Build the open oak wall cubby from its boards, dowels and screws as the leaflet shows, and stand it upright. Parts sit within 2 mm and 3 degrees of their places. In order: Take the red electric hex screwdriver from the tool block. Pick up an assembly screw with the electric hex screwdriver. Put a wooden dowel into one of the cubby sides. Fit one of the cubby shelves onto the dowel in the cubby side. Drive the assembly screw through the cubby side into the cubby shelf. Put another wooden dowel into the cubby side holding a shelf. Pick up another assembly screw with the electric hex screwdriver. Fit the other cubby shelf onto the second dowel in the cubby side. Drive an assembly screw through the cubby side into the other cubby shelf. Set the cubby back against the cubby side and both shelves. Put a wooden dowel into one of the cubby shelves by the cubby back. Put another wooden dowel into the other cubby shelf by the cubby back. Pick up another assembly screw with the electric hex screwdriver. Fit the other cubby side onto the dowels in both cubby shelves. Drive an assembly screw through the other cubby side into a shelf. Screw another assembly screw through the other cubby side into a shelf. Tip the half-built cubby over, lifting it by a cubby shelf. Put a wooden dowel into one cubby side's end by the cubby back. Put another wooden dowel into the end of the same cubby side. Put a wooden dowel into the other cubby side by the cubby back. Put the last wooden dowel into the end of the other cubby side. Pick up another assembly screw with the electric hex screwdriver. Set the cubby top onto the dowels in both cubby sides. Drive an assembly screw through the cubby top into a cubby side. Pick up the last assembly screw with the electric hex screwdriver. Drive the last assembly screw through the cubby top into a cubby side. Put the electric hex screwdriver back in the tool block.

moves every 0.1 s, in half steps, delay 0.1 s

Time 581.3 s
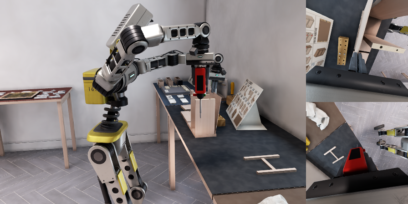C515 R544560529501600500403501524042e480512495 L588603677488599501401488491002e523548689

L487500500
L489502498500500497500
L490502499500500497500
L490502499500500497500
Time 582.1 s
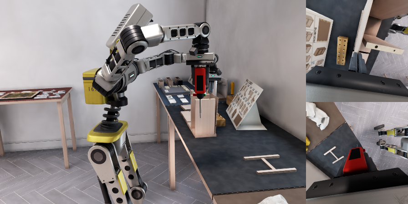C515 R544560529501600500403501524042e480512495 L583604676494600501401494491002e517548696

hold
L492502501500500497500
L484500500500500494500
L482498500500500494500
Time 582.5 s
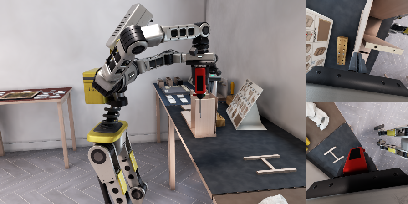C515 R544560528501600500403501524042e480512495 L582604676495600501401496491002e516548698

L484498500500500494500
L491496498
L496498499500500500512
L494498498
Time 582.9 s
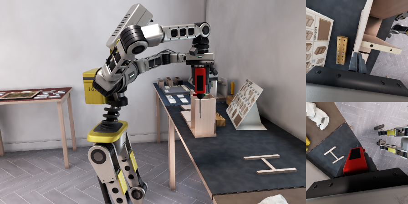C515 R544560529501600500403501524042e480512495 L579604676500600501400500491002e512548702

L492498501
L493500502
L494500500
hold
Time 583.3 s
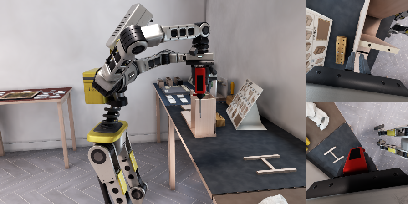C515 R544560529501600500403501524042e480512495 L578604676500600501400500491014e512548702

hold
L498490499
L498480499
L498468499
